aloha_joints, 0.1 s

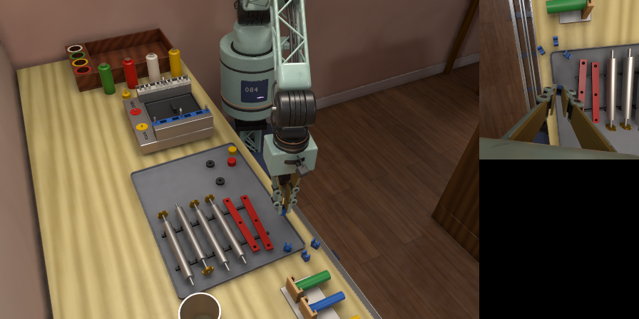R joints 2 49 79 0 51 -8, 950 -34 82, 1 0 -100, 11 -99 0, 13. Torso joints 34. Base. Camera 1701 -249 980, -73 8 -68, 11 99 0
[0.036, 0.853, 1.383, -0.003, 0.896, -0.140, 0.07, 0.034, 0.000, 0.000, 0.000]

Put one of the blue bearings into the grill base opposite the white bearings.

[0.052, 0.787, 1.430, -0.002, 0.924, -0.078, 0.00, 0.034, 0.000, 0.000, 0.000]
